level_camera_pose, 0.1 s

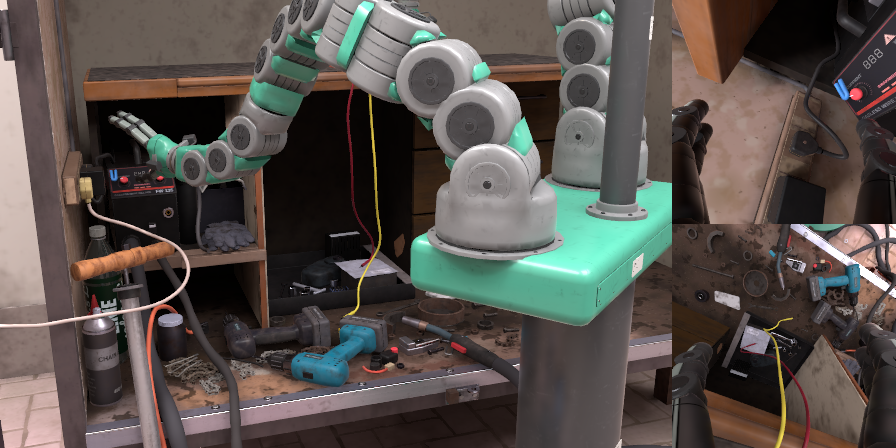R 154 137 1723, 0 100 0, -67 0 -74, 126, tips 0 -75 146, 12 74 147, -12 74 147. L -447 271 1594, -80 -6 60, 16 94 30, 126, tips 0 75 145, 12 -74 147, -12 -74 147. Camera 1164, 0 27 96, 100 2 0
R538534681500600500433500426126t500500500i500500500m500500500 L388568648420494560516594530126t500500500i500500500m500500500

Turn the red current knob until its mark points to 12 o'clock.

L386569655421494560516594530126
